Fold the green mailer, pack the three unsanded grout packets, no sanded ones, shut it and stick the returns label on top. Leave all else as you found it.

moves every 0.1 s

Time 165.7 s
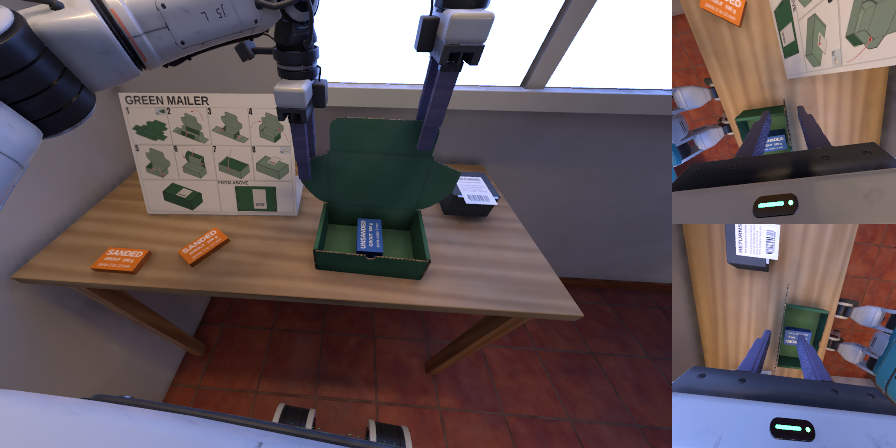C547 R538548348500600500489500401046e573500284 L484568355500600500512500599050e427513307 E508547

R501500500500500500460
R500500500500500500476 L500500500
hold
hold
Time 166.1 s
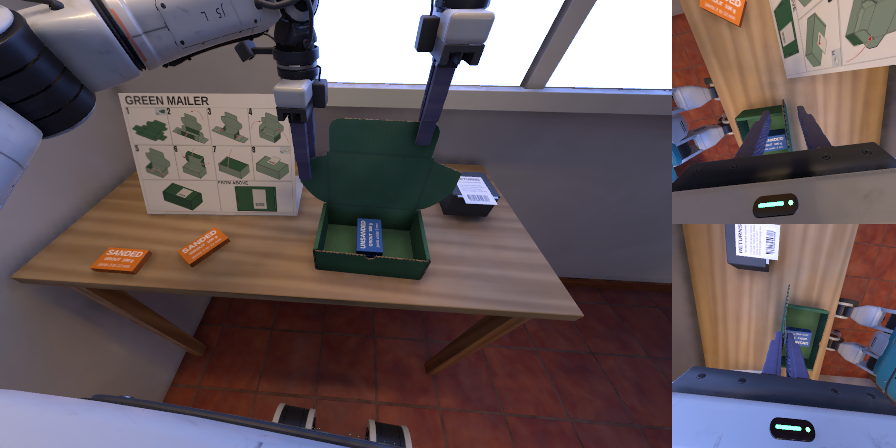C547 R538548348500600500489500401003e573500284 L484568355500600500512500599050e427513307 E508547

hold
hold
R500500499501500500500
R500500496507500499500
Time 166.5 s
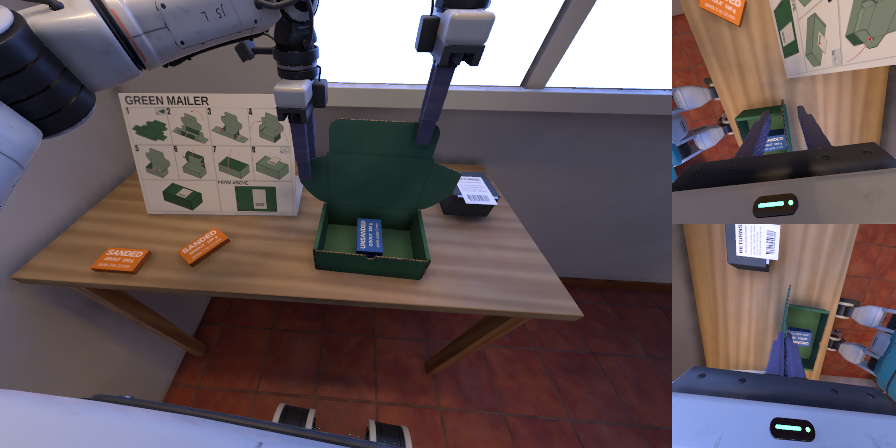C547 R538548348500600502488502401002e574500284 L484568355500600500512500599050e427513307 E508547

R500501491514500498500
R499502488520500498500
R499502487522500497500
R499503487525500497500
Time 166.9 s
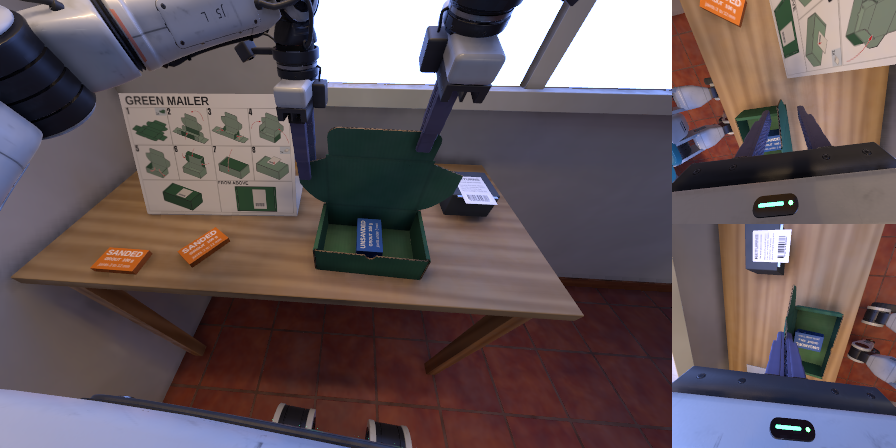C547 R538549343504595532489532406002e591495275 L484568355500600500512500599050e427513307 E508547

R500504488528500496500e529487471
R500506489531500496500
R500507491531500496500
R499507493531499495500
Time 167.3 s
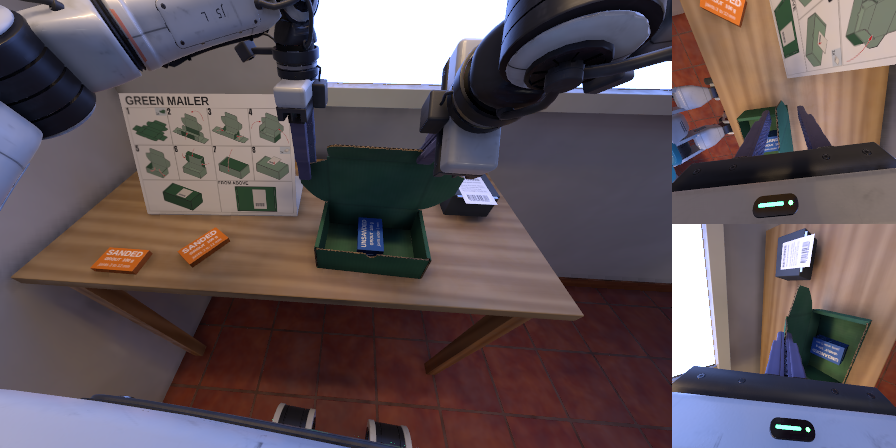C547 R538551338509569572491572431002e601491264 L484568355500600500512500599050e427513307 E508547

R499508495531500495500
R499505498520500497538
R500500504497500500500
R501495510479500502540
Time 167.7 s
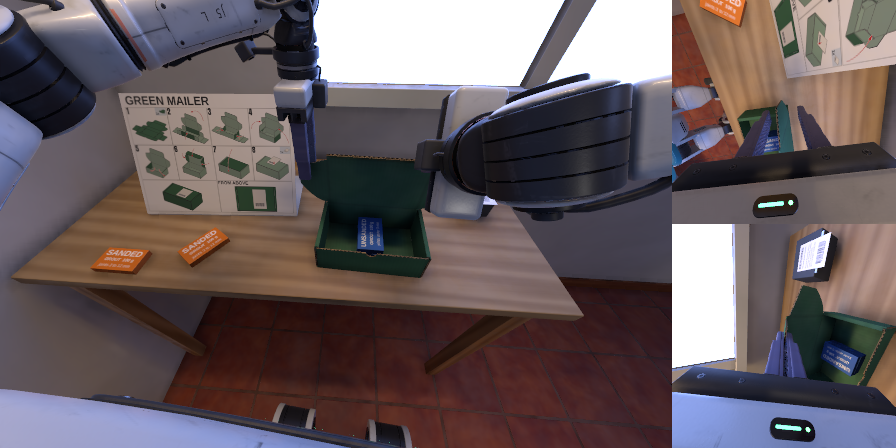C547 R538552338510558581493581442014e600491265 L484568355500600500512500599050e427513307 E508547

R502494513472500503540
R501494513471500503523
R501495512472500503500
R509497509473500503500
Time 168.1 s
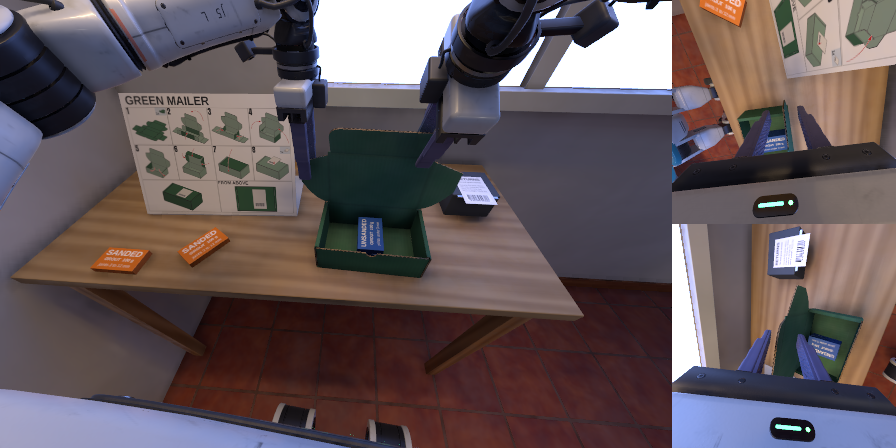C547 R539550344506587549490550414048e597491267 L484568355500600500512500599050e427513307 E508547

R523501505474500503500
R533504502474500504500
R537505501474500503500
R532510502478499503500
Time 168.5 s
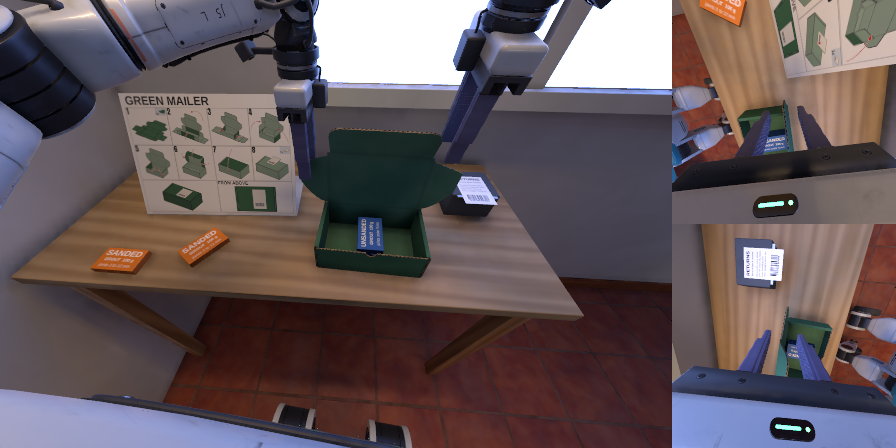C547 R552551345501599512488512401048e594497274 L484568355500600500512500599050e427513307 E508547

R522520503485500502500
R514531503491500500500
R507540504e502515507
R502536504e505512503
